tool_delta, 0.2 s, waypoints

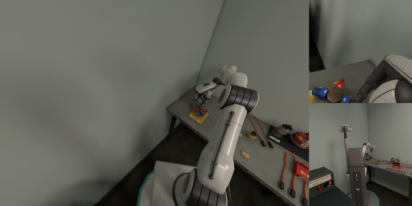R 358 614 555, -3 96 -26, -99 0 11, 0, tips 23 51 176, 24 78 178, 9 64 89, -14 61 79, -31 60 72. Base. Camera 1484, 0 73 68, 100 0 0

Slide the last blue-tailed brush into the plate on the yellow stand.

R505500502500500500500t503517494i503482493m500500500r500500500l501500500
